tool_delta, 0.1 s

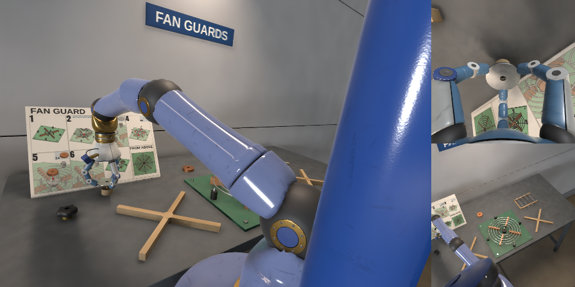R -336 358 696, 1 100 0, -78 1 63, 51, tips 0 -34 138, 29 17 138, -29 17 139. Base. Camera 395, 3 25 97, 99 -10 0

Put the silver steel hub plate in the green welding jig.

R496497466500500500485t500524487i471483481m530482481 B500500500
